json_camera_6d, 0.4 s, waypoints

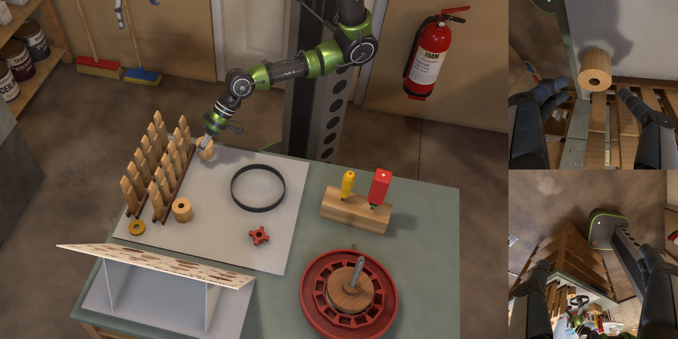R -396 -534 1663, 29 66 69, 67 -65 35, 126, tips 0 -75 146, 12 74 147, -12 74 147. L -154 -98 1513, -41 39 83, -31 79 -53, 72, tips 0 45 146, 12 -44 146, -12 -44 146. Base. Camera 1233, 0 -60 -80
{"right": {"position": [-0.396, -0.534, 1.663], "rotation": [-0.680, -0.363, 0.637, 0.673, -0.654, 0.345], "gripper": 0.126, "thumb": [0.000, -0.075, 0.146], "index": [0.012, 0.074, 0.147], "middle": [-0.012, 0.074, 0.147]}, "left": {"position": [-0.154, -0.098, 1.513], "rotation": [0.859, 0.470, 0.202, -0.310, 0.792, -0.525], "gripper": 0.072, "thumb": [0.000, 0.045, 0.146], "index": [0.012, -0.044, 0.146], "middle": [-0.012, -0.044, 0.146]}, "base": [0.000, 0.000, 0.000]}

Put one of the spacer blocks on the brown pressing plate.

{"right": {"position": [-0.396, -0.534, 1.663], "rotation": [-0.680, -0.363, 0.637, 0.673, -0.654, 0.345], "gripper": 0.126, "thumb": [0.000, -0.075, 0.146], "index": [0.012, 0.074, 0.147], "middle": [-0.012, 0.074, 0.147]}, "left": {"position": [-0.154, -0.078, 1.538], "rotation": [0.856, 0.474, 0.207, -0.311, 0.791, -0.527], "gripper": 0.067, "thumb": [0.000, 0.041, 0.145], "index": [0.012, -0.040, 0.146], "middle": [-0.012, -0.040, 0.146]}, "base": [0.000, 0.000, 0.000]}
